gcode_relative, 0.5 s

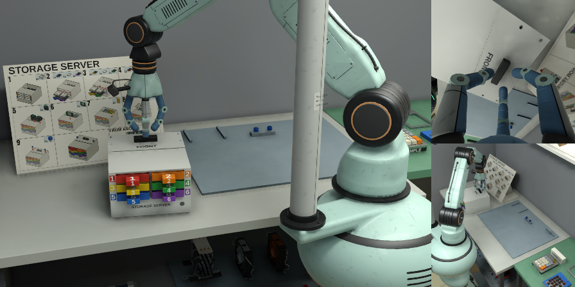R 440 350 161, -4 3 -100, 95 -30 -5, 37, tips 0 -27 147, 23 13 147, -22 13 146. Base. Camera -859 803 763, 81 -41 -43, -44 -90 2

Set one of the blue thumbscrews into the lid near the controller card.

G91 G1 X15.9 Y-48.0 Z5.4 A0.2 B-0.6 C4.5 S24.2
M100 (thumb) 0.0 7.2 -0.3
M100 (index) -6.8 -3.6 -1.5
M100 (middle) 6.3 -4.2 -1.1
